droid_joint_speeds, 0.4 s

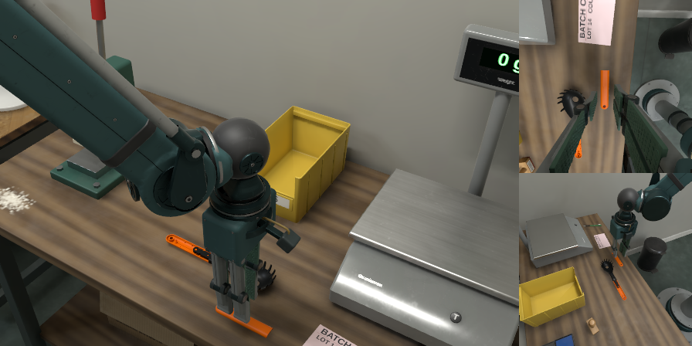R joints -14 31 146 0 90 -121, 720 168 66, -1 0 -100, -71 -70 0, 37. Torso joints 143. Camera 605 -469 825, 18 77 -61, 97 -22 0

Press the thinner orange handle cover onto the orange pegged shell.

[0.00, 0.08, 0.09, 0.00, 0.00, -0.02, 0.78, 0.000]
